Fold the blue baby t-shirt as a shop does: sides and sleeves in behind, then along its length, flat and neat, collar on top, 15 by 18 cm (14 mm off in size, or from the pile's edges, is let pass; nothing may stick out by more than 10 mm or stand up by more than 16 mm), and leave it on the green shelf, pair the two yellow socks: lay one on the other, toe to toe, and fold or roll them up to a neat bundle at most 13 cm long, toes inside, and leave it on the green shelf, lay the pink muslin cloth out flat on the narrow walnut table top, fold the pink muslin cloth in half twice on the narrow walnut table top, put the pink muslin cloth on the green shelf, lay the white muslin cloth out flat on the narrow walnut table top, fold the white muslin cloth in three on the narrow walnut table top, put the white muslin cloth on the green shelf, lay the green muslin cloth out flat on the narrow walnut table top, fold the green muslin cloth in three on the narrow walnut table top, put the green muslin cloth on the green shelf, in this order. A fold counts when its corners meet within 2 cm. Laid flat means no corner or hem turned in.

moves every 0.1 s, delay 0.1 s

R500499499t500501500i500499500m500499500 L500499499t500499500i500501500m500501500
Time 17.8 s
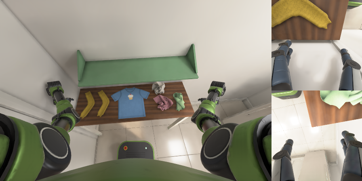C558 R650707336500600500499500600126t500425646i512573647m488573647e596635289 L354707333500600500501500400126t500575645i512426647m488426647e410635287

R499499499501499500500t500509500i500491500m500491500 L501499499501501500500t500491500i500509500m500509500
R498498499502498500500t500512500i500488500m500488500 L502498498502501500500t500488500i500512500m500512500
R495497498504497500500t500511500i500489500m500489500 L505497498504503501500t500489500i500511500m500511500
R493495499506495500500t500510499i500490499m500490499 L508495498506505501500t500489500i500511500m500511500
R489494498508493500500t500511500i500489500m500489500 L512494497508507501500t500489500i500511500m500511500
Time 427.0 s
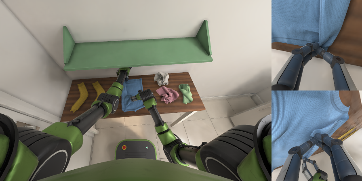C559 R497693347438576516434459438000t500494646i512504647m488503647e555655249 L477695401515597519402517494000t500504645i512498647m488498647e464628308

L501500499
hold
hold
hold
R502499499t500522487i500482490m500482490 L504499499500500498500t500480488i500517490m500517490
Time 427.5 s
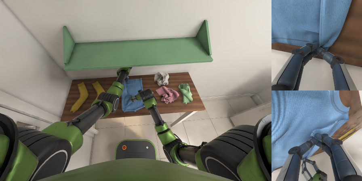C559 R497693348438577516434459438000t500494646i512504647m488503647e555655250 L478695401515597519402517493000t500504645i512498647m488498647e465628308

R504497499t500510493i500494495m500494495 L507498500500501497500t500492494i500505495m500506495
R507496499t500493498i500511499m500511499 L511497500501501496500t500509499i500489499m500489499
R509494500500500499500t500485500i500518500m500518500 L512495499502502496500t500515500i500486499m500485500
R510493500500500498500t500483501i500518500m500519500 L511494498503502497500t500519502i500485500m500485500
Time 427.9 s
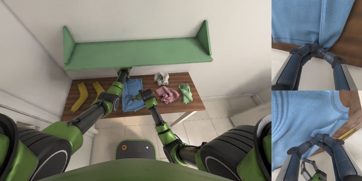C559 R499692348438577516434459438004t500489644i512510646m488510646e555655249 L481695401519596519402520494001t500510644i512492646m488492646e465628308

R510492500500501497500m500513501 L510492497504503497500t500515502i500486501m500485501
R509491500500501496500t500495501i500505500m500505501 L508492497505503498500t500506501i500492501m500492501
R508490499501500496500i500501500m500501500 L506491497505504499500
R508490499501500495500t500501500 L505491496505504499500m500499500
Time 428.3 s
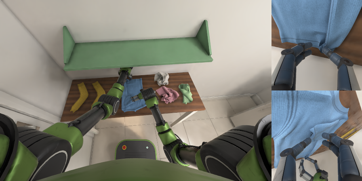C559 R502690348441579516432461438028t500477646i512522646m488522647e555655249 L483692401522595523403523499027t500523646i512479647m488479647e465631305

R508490498501500495500 L504490496505503500500
R507489498501500495500 L503491495505503500500
R506488498500500495500 L502490495505503500500
R506488497500500494500 L502490494505503500500
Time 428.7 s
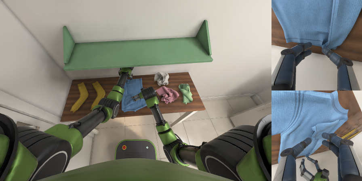C559 R504686348446582517429466438027t500478645i512522646m488521646e555655250 L485689400523593528403523504027t500523646i512479647m488479647e464634301

R506487497501500494500 L501490493505503500500
R505487496501500494500 L501490493505503500500
R505487497501500495500 L500490493505503500500
L500492494
